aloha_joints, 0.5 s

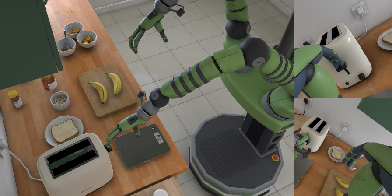R joints -27 11 -2 93 -39 54 36, 605 -137 404, 0 0 -100, 100 0 0, 118, tips 15 -28 141, 23 110 144, 6 110 144. L joints -32 51 -24 82 -72 18 85, 823 71 129, 23 2 -97, -97 -10 -23, 118, tips 15 27 141, 23 -110 144, 6 -111 143. Torso joints 513. Camera 1024 735 1226, -27 -58 -77, -91 42 0
[-0.555, 0.893, -0.414, 1.440, -1.265, 0.315, 1.483, 1.00, 0.015, 0.027, 0.141, 0.023, -0.110, 0.144, 0.006, -0.111, 0.143, -0.479, 0.190, -0.032, 1.619, -0.672, 0.940, 0.628, 1.00, 0.015, -0.028, 0.141, 0.023, 0.110, 0.144, 0.006, 0.110, 0.144, 0.513]

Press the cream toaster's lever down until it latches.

[-0.599, 0.993, -0.530, 1.451, -1.356, 0.218, 1.667, 1.00, 0.015, 0.027, 0.141, 0.023, -0.110, 0.144, 0.006, -0.110, 0.144, -0.478, 0.191, -0.032, 1.620, -0.672, 0.938, 0.629, 1.00, 0.015, -0.028, 0.141, 0.023, 0.110, 0.144, 0.006, 0.110, 0.144, 0.513]
